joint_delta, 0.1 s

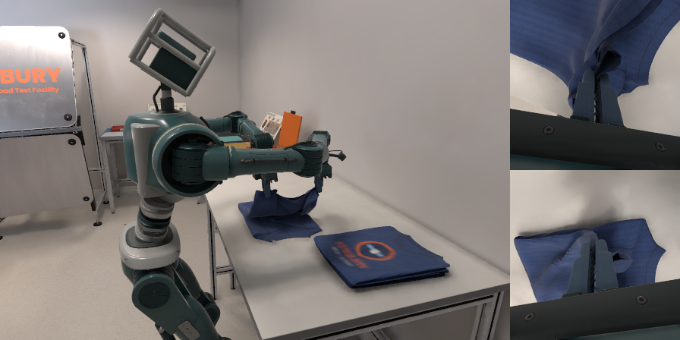R joints 86 6 -87 61 -95 77 59, 577 26 153, 13 18 -97, -7 -98 -19, 4. L joints 91 20 -95 116 -99 96 96, 372 56 154, 15 18 -97, 3 -98 -18, 4. Torso joints 422. Base. Camera -84 -996 581, 35 89 -28, 93 -36 -1

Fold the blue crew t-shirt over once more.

R518481498488496514513496 L511528521516520499480496 B500500500
